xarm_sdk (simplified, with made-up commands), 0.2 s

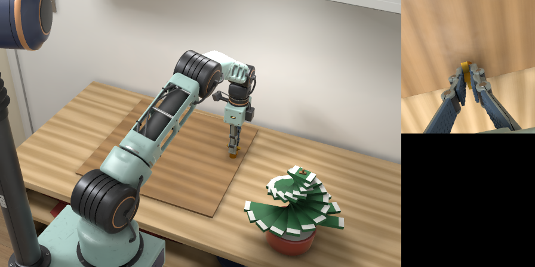R 664 -76 51, 0 0 -100, 100 2 0, 9. Base. Camera -583 -447 1105, 73 29 -61, 39 -92 4
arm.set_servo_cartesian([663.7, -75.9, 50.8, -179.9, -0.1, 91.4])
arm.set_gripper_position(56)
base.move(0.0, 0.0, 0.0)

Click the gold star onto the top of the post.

arm.set_servo_cartesian([662.1, -77.9, 66.4, -179.9, -0.1, 91.4])
arm.set_gripper_position(0)
base.move(0.1, 0.0, 0.0)
